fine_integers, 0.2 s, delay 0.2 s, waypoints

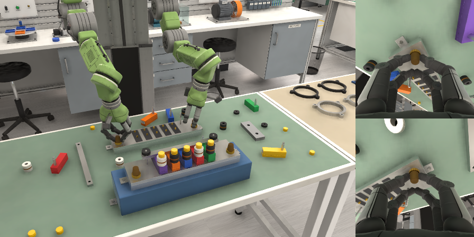R 495 -56 53, -21 6 -98, -29 -96 1, 14, tips 18 -16 146, 18 14 146, -18 6 146, -18 -6 146. L 449 219 54, -7 -21 -98, 94 -34 0, 15, tips 18 16 147, 18 -15 146, -18 -6 146, -18 6 146. Base. Camera 1433 -18 680, -84 16 -52, 19 98 0
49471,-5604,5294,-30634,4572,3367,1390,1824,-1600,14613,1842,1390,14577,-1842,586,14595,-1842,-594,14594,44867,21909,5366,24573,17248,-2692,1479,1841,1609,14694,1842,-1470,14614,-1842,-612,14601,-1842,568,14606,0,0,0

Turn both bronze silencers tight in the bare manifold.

49502,-5532,5204,-30576,4487,3382,2921,1824,-2475,14619,1842,2369,14589,-1842,1817,14615,-1842,-1825,14613,44912,21932,5295,24513,17304,-2687,2997,1841,2540,14651,1842,-2411,14630,-1842,-1842,14621,-1842,1800,14625,-32,-51,-2
